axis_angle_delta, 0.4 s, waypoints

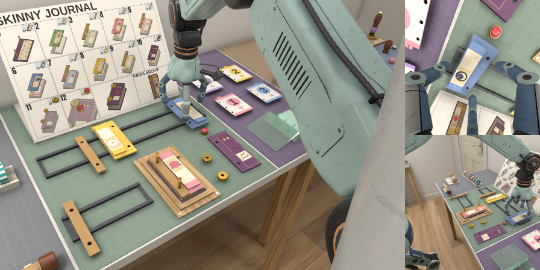R 593 -177 40, -1 0 -100, 0 100 0, 94, tips 0 -55 147, 47 27 147, -47 27 147. Base. Camera -40 278 582, 59 -50 -64, -59 -80 7

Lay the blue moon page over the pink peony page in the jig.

position: 0.0 0.3 -1.4; rotation: -0.98 -0.18 0.00 2.2; gripper: 8.2; thumb: 0.0 0.6 0.0; index: -0.8 -0.5 0.0; middle: 0.8 -0.5 0.0
base: 0.0 0.0 0.0
